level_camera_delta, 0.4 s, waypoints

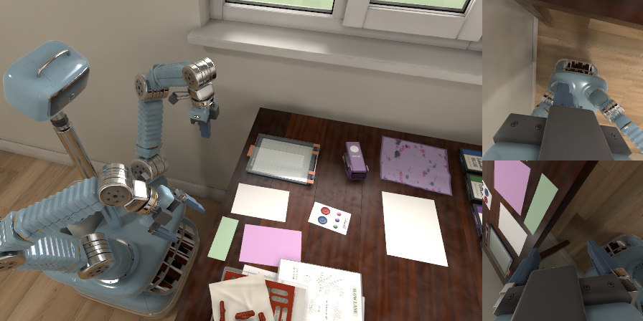R -148 727 455, 57 82 9, -67 52 -52, 94. L -117 709 779, 0 100 0, -28 0 -96, 0. Camera 1480, 0 73 68, 100 0 0

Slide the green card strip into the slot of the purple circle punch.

R509505487511526479500 L500500500500500500500
